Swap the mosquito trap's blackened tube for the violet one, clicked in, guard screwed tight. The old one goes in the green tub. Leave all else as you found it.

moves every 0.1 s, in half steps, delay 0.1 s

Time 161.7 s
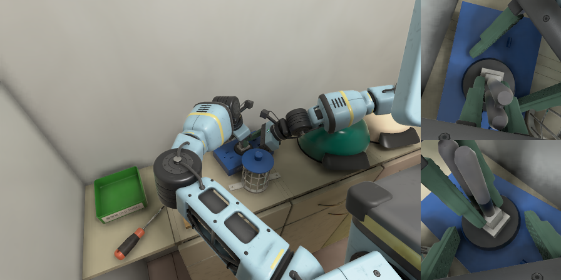C545 R525664398429568517521498598080e636601381 L524658398533593518547500412016e476598317

L500470502
L500460502
L500448502
L498466498
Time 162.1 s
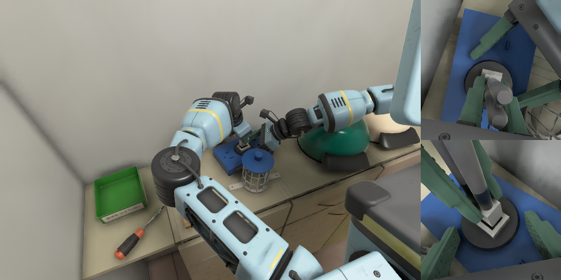C545 R525664398429569517521498598080e636600381 L524652398533593518547501412016e476596317

R502526500 L497470504e500480498
R502518500 L497472504e502480500
R504510499 L500478502e502486500
R504508499 L500488502
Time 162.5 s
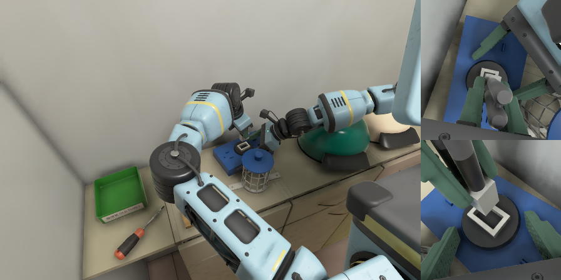C545 R525664398430569517521498598080e636600381 L524646398533593518547500412016e476592317

hold
hold
R500506498
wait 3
L498504500
hold
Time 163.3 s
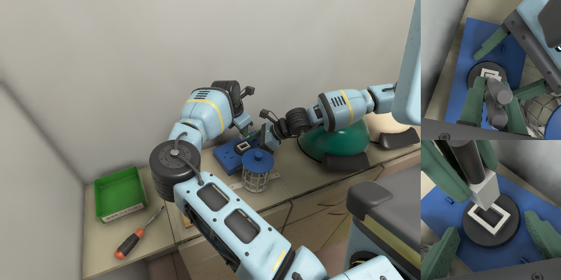C545 R525664398431570516521498598080e636600381 L524645399533593518547500412016e476591317

hold
hold
L483502495496490501500
L458504487491474503500
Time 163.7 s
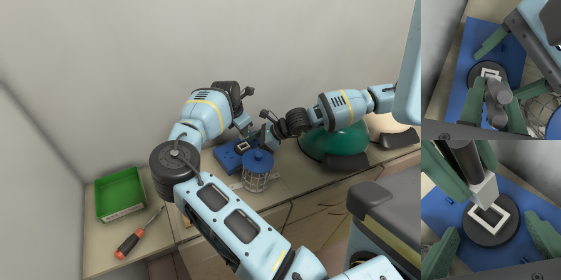C545 R525664398431570516521498598080e636600381 L522645398532593518550500413016e476591316

L427504476485456506500
L406504468483442507500e468480462
L396504466484434510500e467478458
L393506464484430510500e468482458
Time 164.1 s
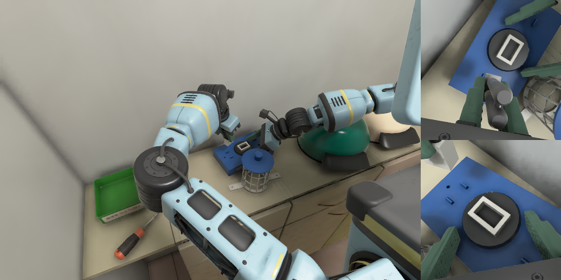C545 R525664398431570516521498598080e636600381 L506646393521596518577495436016e471588311

L393506464487430508500e471486457
L390504465490430509500e474488459
L392504466494430511500e476490460
L393508464494428511500e478494460
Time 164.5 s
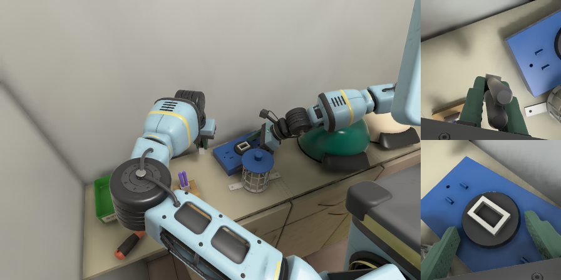C545 R525664398431570516521498598080e636600381 L479647384503599516600498492016e463585299

L393506464498430510500e480498464
L390504465502430511500e482496464
L392504466504430511500e485498469
L393504464506430511500e487500471
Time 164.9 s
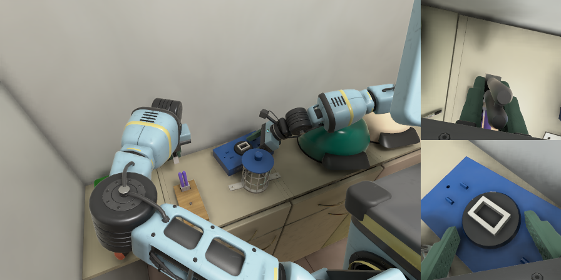C545 R525664398431570516521498598080e636600381 L458648376489598515592504538016e460584292

L393502464510430514500
L395504464512432514500
L400508467514436513500
L408514470514442511500
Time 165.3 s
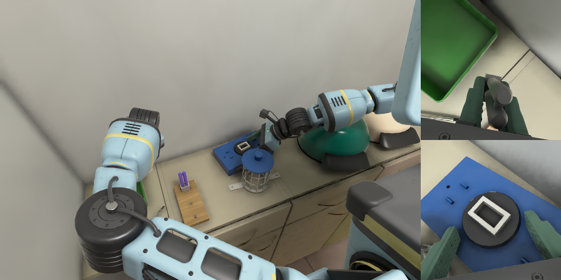C545 R525664398431570516521498598080e636600381 L431649367471595512555506583016e456586285

L425524475513454508500e494512489
L442530480511464508500e497508493
L464520488509476506500
L477504494505486505500
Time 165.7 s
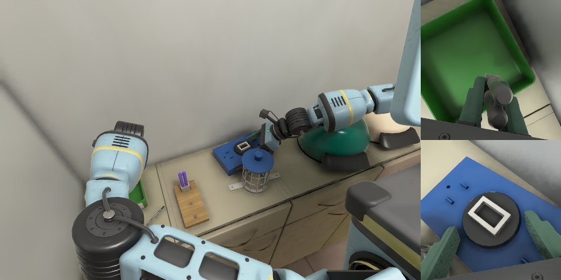C545 R525664398431570516521498598080e636600381 L418654363463592511529500596016e455588283

L488500496502494502500
L498500500500498500500
hold
hold
hold
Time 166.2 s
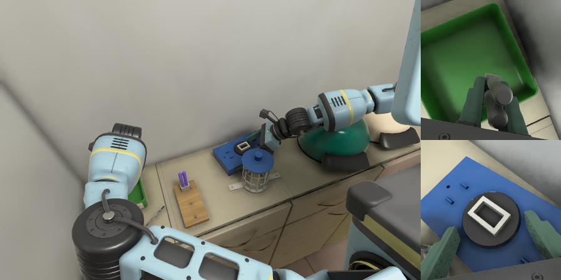C545 R525664398431570516521498598080e636600381 L417654362462592510526500597016e455588283

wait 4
L500508500
L500520500
L500538500
L500548500
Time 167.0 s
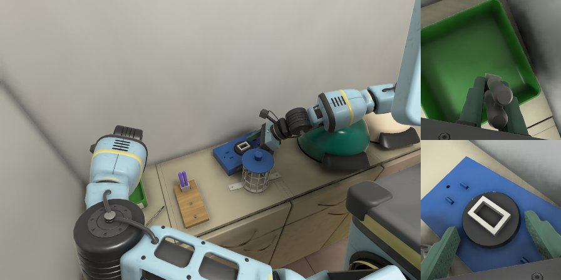C545 R525664398431570516521498598080e636600381 L417659362462592510526500597016e455590283

L500548500
L502542500
L502532500
L500520500
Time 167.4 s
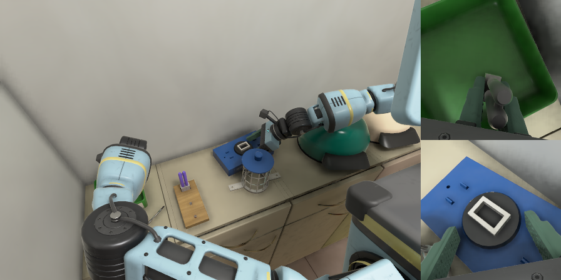C545 R525664398431570516521498598080e636600381 L417668362462592510526500597016e456594285

hold
L500504500500500500520
hold
hold
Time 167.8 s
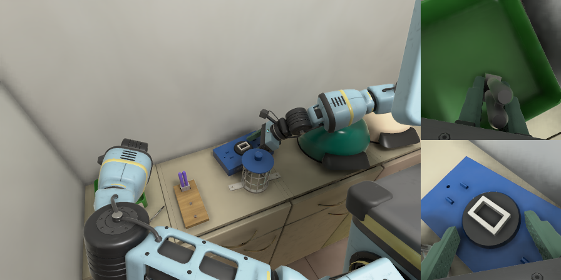C545 R525664398431570516521498598080e636600381 L417669362462592510526500597032e456594285

hold
hold
hold
hold
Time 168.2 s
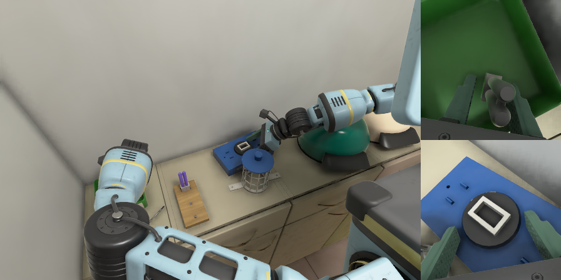C545 R525664398431570516521498598080e636600381 L417669362462592510526500597036e456594285

hold
L500484502
L500462502e499480492
L500436500e498470488
L502416498e498466488
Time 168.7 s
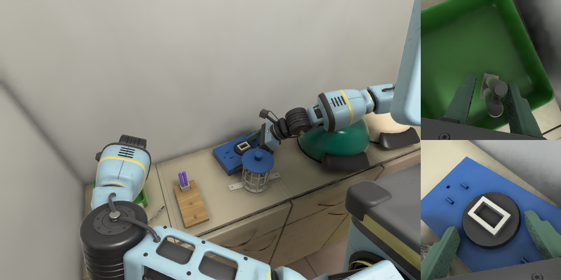C545 R525664398431570516521498598080e636600381 L417661362462592510526500597036e455591283

L514414500500494498500e502462488
L529426499500490498500
L549444498498484498500
L565460497498476498500
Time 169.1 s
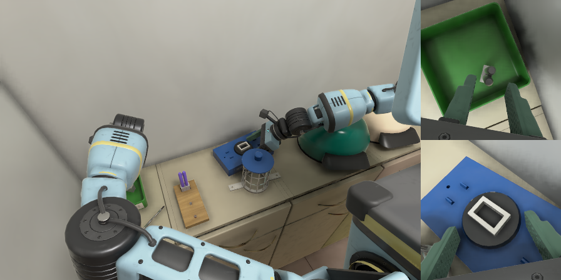C545 R525664398431570516521498598080e636600381 L424644362462592508519500598036e456584281

L584476498500470498500
L596488496500466498500
L600490495498466498500e512480522
L598494494498466498500e515480529
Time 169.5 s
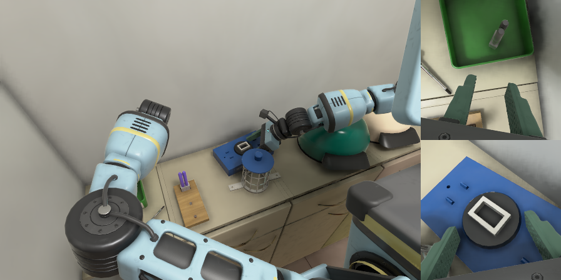C545 R525664398431570516521498598080e636600381 L441640361462593500498499600036e457581283

L594500496500466500500e517486533
L582510497500470500500e517490533
L565524497498476500500e515500533
L549530498500482500500
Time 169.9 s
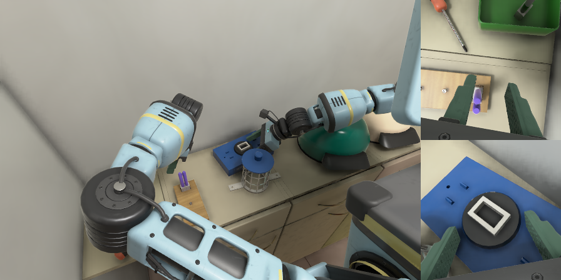C545 R525664398431570516521498598080e636600381 L462642360464593490472500596036e461578292

L535518500500488500500
L520502499500494500500
L510498500
hold
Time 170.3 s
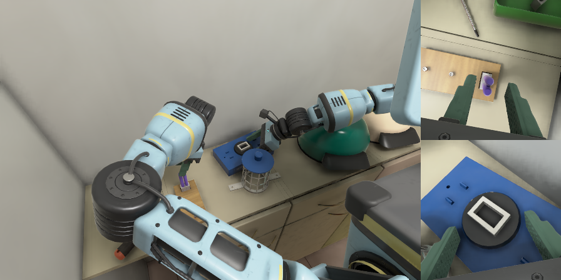C545 R525664398431570516521498598080e636600381 L467644359464592488467499594036e462579294

hold
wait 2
L498520500
L498542500500498500500
L498562502
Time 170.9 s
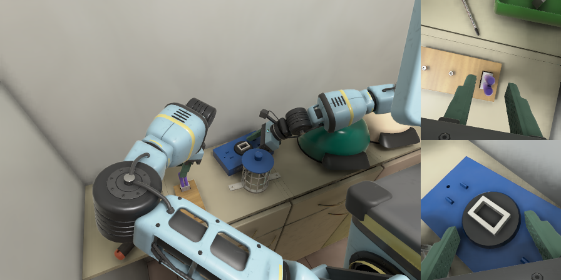C545 R525664398431570516521498598080e636600381 L467647359464593488467499594036e462579294

L500572502
L500574500e502526512
L500568500
L500550502
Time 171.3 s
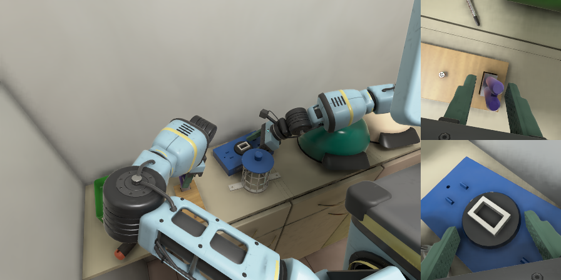C545 R525664398431570516521498598080e636600381 L467664360464593488466499594036e462587298

L500532500
L500514500
hold
hold
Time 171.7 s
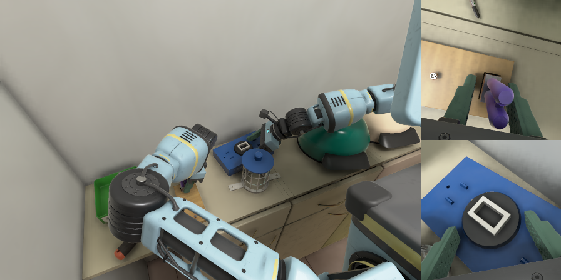C545 R525664398431570516521498598080e636600381 L467669359464593488466499594036e462589298

L500500500498500500493
hold
L500500502500500500493
hold
L500500500500500500493
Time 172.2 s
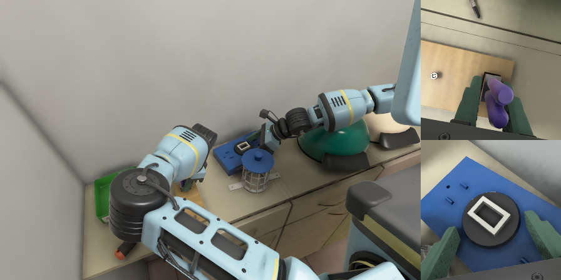C545 R525664398431570516521498598080e636600381 L467669359464593487466500594022e462589299

hold
L500500500500500500493
hold
L498500502500500500494
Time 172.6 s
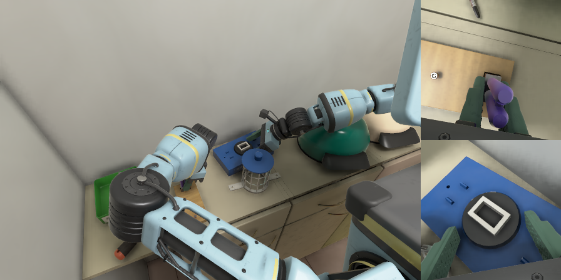C545 R525664398431570516521498598080e636600381 L467668359464593487466500594016e462589298

hold
L500500500
hold
hold
hold
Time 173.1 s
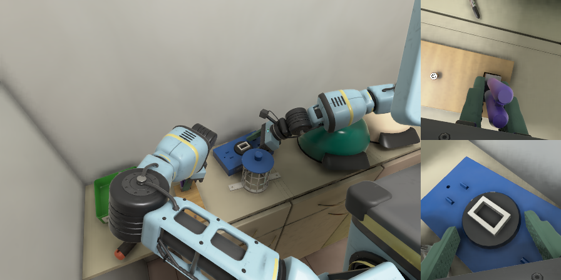C545 R525664398431570516521498598080e636600381 L467668359464593487466500594016e462589298

hold
L500490500
L502474502500502498500
L505458505499506496500
L511450508495516493500
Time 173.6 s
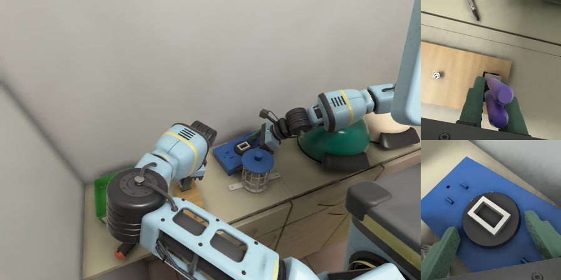C545 R525664398431570516521498598080e636600381 L468663360465593488468500595016e462587297

L526458516490538486500e506476503
L540470529487558480500e510482512
L553482537488574476500e511496518
L558488542489586472500e511502518
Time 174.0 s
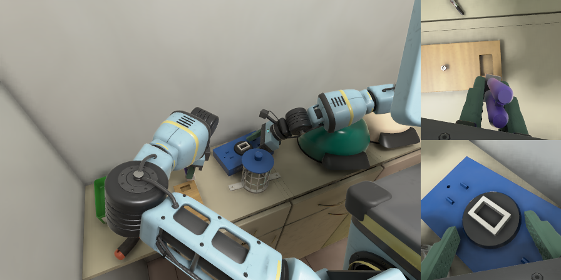C545 R525664398431570516521498598080e636600381 L476656366475596492509510599016e464584299

L560492543490592474500e511504518
L562490543494592475500e512508522
L560492541498592475500e511508520
L560488543502594478500e511508518
